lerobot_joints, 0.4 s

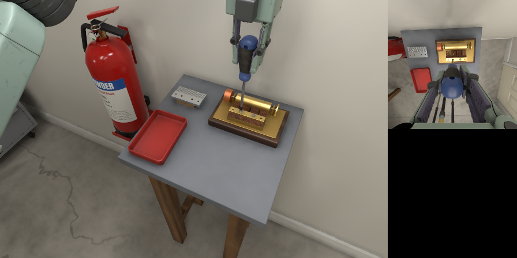R joints 14 118 87 72 64 101 -64, 562 -459 225, 0 0 -100, -43 -90 0, 31. Torso joints 615. Base. Camera 116 -397 547, 62 8 -78, 7 -100 -5
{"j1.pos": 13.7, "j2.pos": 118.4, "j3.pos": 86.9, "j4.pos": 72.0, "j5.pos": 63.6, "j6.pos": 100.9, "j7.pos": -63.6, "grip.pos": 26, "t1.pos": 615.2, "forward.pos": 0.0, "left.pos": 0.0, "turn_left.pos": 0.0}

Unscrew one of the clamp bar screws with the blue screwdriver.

{"j1.pos": 14.0, "j2.pos": 117.9, "j3.pos": 85.5, "j4.pos": 71.7, "j5.pos": 64.7, "j6.pos": 102.2, "j7.pos": -82.8, "grip.pos": 18, "t1.pos": 614.5, "forward.pos": 0.0, "left.pos": 0.0, "turn_left.pos": 0.0}
